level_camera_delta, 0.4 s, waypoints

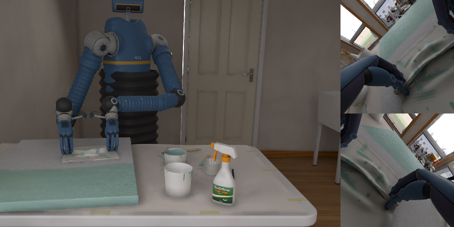R -478 513 1480, 0 100 1, 28 1 -96, 11, tips 14 12 144, 21 35 140, 6 41 140, -10 42 138. L -290 513 1536, -1 100 1, -28 -1 96, 8, tips 14 -15 144, 22 -37 140, 6 -38 140, -10 -42 138. Camera 567, 0 21 98, 100 -2 0

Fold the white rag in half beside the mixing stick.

R500504499499500500489t501515502i499498499m500496499r500500500 L501505499499500500492t501484501i499504499m500502499r500500500
